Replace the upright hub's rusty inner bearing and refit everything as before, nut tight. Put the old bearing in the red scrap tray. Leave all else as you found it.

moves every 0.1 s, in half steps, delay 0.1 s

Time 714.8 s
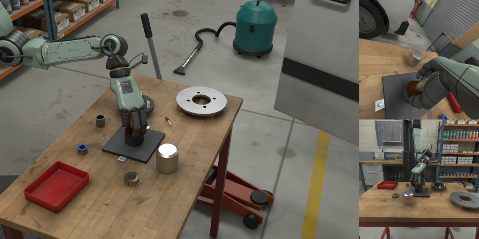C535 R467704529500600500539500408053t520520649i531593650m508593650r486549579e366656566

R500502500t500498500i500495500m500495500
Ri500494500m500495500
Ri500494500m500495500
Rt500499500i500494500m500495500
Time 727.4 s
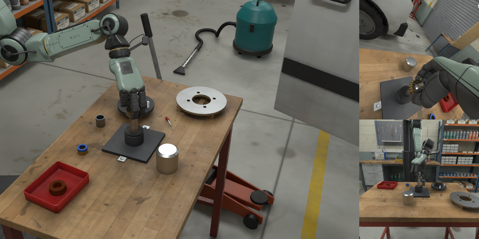C535 R466690529498600500539501408040t519526649i530585650m507585650r486552567e369655565

R500552500
R500560500
R500550500
R500536500t501521495i499490498m500489496
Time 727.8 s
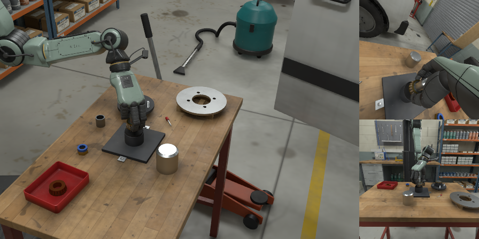C535 R466701529498600500539501408040t519526649i530585650m507585650r486552567e367656566

R500518500t500507499i500497500m500496499
R500506500t500499500i500501500m500501500
hold
Ri500501500m500501500
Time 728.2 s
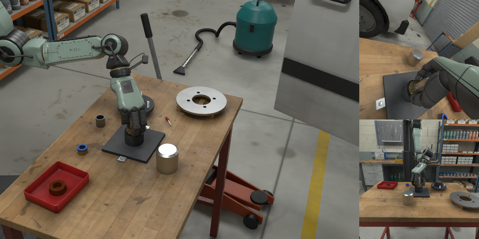C535 R467704529499600500539501408044t519524649i531586650m507587650r486552567e367656566

Rt501500500i500501500m500501500
Rt500498500i500503500m500503500
Rt500494500i500508500m500507500r500498503
Rt500490500i500510500m500510500r500497507
Ri500509500m500509500r500497508
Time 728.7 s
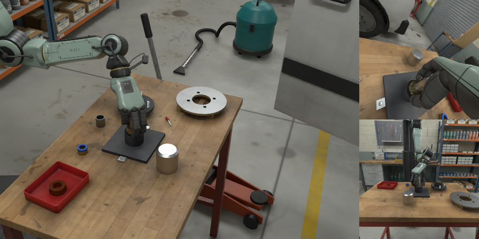C535 R467704529499600500539501408053t519520649i531592650m507592650r486551569e367656566

Rr500498508
Rm501502500r500499506
R497496500
R497480500
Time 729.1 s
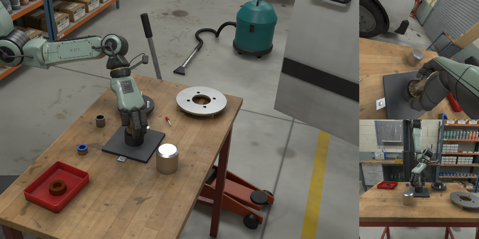C535 R467704529499600500539501408067t519513649i531599650m508599650r486548579e367656566

R500456500
R503428500r500500501
R500412500
R500404500
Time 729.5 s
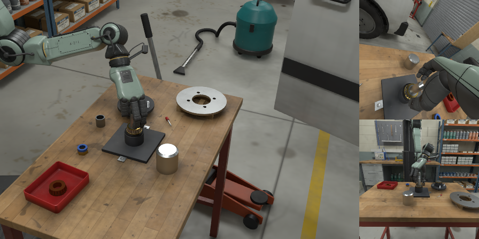C535 R467690529499600500539500408067t519513649i531599650m508599650r486548580e369655565

R494406505t500503500i500497500m500497500
R481410515t500505500i500495500m500495500
R460432532t500505500i500495500m500495500
R436472549t500505500i500495500m500495500
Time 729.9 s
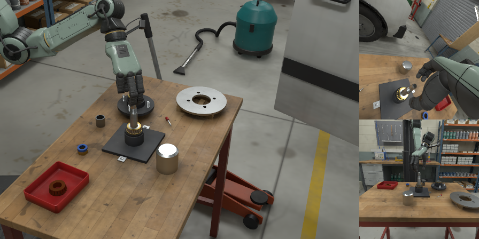C535 R464672531500600500539500408060t520516649i531595650m508596650r486548580e372654565

R425514558t500504500m500496500
R426546557t500501500i500499500m500498500
R431566553500500500500t500509499i500495500m500495499r500501498
R440578548t500501500i500499500m500499500r500501500
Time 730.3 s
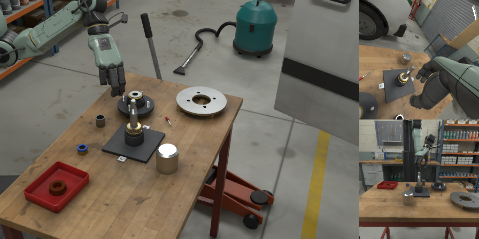C535 R446679545500600500539500408051t520521649i531591650m508591650r486548580e354660571

R449586539
R457592533m500502500r500500501
R465592526t500499500
R475588519
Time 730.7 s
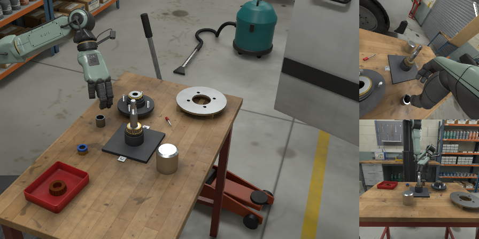C535 R437698552500600500539500408050t520521649i531591650m508591650r486549580e338663571

R487568510
R495534504
hold
hold
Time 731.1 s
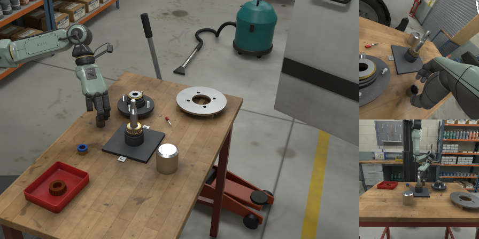C535 R435708554500600500539500408050t520522649i531591650m508591650r486549580e335664571

hold
hold
R500522500
R499544502t500502500i500498500m500499500
R497544500t500505500i500495500m500495500
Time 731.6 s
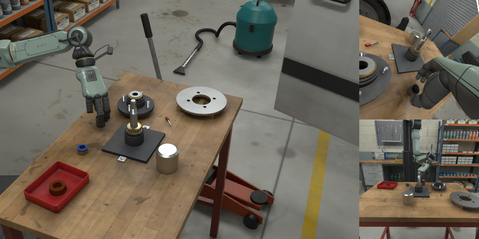C535 R435712554499600500539500408050t520522649i531590650m508591650r486549580e334664571

R498532499
R500516500t500504500i500495500m500495500
R500504500t500504500i500495500m500495500
Ri500495500m500495500
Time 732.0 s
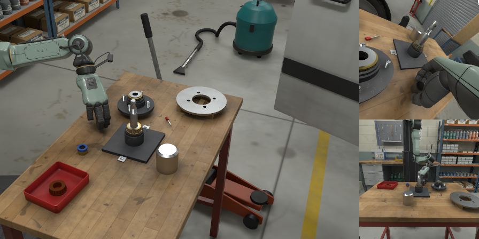C535 R435717554500600500539500408038t520527649i531584650m508585650r486549580e333664571

Rt500504500i500495500m500495500
Rt500504500i500495500m500495500
Rt500504500i500495500m500495500
Rt500504500i500495500m500495500
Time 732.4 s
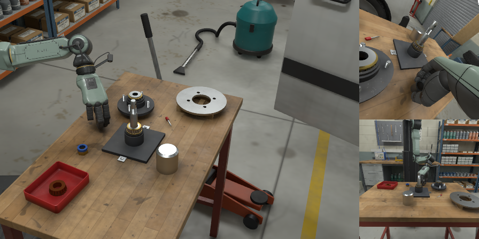C535 R435717554500600500539500408028t520531649i531578650m508578650r486549580e333664571

Rt499501500i500499500m500495500
Ri500499500m499500500
Rt500510497i499495498m500497498r500500498
R500498500t502518495i499492497m500494497r500500496
R500482500m500493497
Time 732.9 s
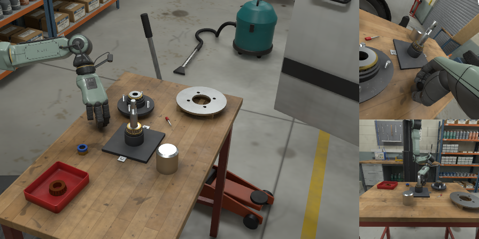C535 R435717554500600500539500408024t519533648i531576650m508576649r486549578e333664571

R503462500t502516496i499491498m499492497r500500497
R509436495r500500497
R514416488t502517496r500500497
R526408480500500500500t502520495i498490497m500491497r500501497
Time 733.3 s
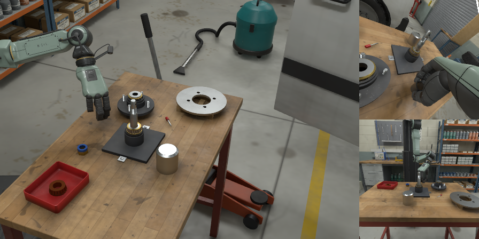C535 R436706553500600500539500408023t520534648i531576650m508576649r486549574e335664571

R538408471t502522493i498489496m500490496r500501497
R547412465r500501497
R552416459r500501497
R557422456
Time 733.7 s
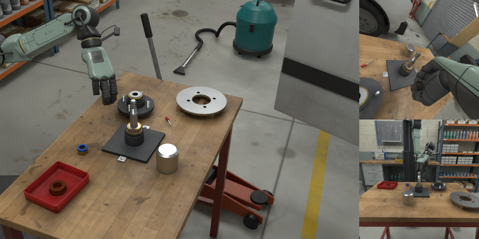C535 R446684545500600500539500408023t520534648i531576650m508576649r486550570e351661570

R561428454t502521494r500501497
R566434450
R566444450
R558476454
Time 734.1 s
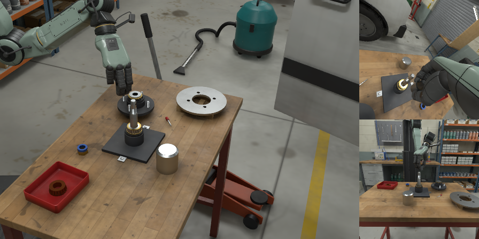C535 R460670534499600500539501408023t520534648i531576650m508576649r486551567e370655567

R545508464
R525514481
hold
hold
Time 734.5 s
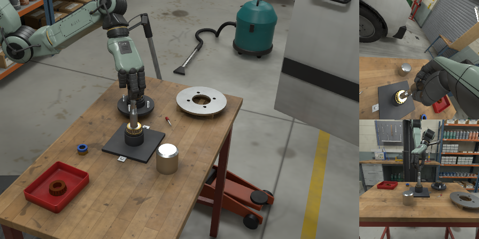C535 R467671529499600500539500408023t520534648i531576650m508576649r486551567e375652565

hold
R499508502498500499500
R499514502
R499520502498500499500
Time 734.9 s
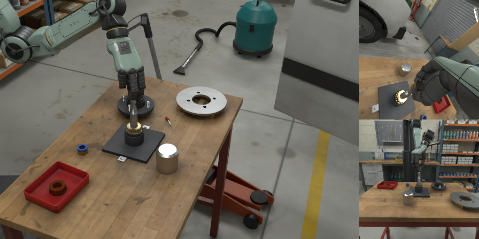C535 R466672529500600499539499408023t520534648i531576650m508576649r486551567e374653565

R499526502
R499540502
R500552500
R500554500
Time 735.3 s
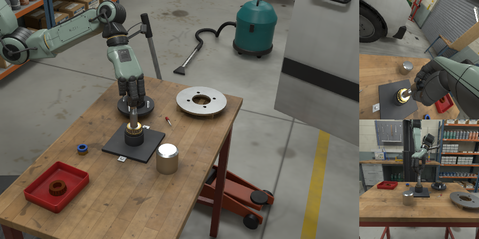C535 R466681530500600499539499408023t520534648i531576650m508576649r486551567e370654565

R500552500
R500554500
R499556502
R497550500
